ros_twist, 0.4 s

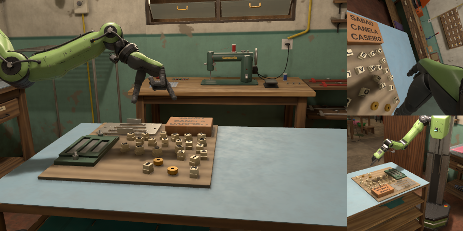R 609 -461 191, -6 -50 -87, 99 -12 0, 72, tips 15 -12 123, 15 105 124, 7 44 75, -10 40 66. Base. Camera 346 -1379 407, 32 91 -27, 94 -34 -3

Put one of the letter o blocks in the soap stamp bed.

twist: {linear: {x: -0.001, y: -0.002, z: -0.105}, angular: {x: 0.00, y: 0.00, z: 0.00}}
gripper: {position: 0.072}
thumb: {thumb_x: 0.000, thumb_y: 0.000, thumb_z: 0.000}
index: {index_x: 0.000, index_y: 0.000, index_z: 0.000}
middle: {middle_x: 0.000, middle_y: 0.000, middle_z: 0.000}
ring: {ring_x: 0.000, ring_y: 0.000, ring_z: 0.000}
cmd_vel: {linear: {x: 0.000, y: 0.000}, angular: {z: 0.000}}
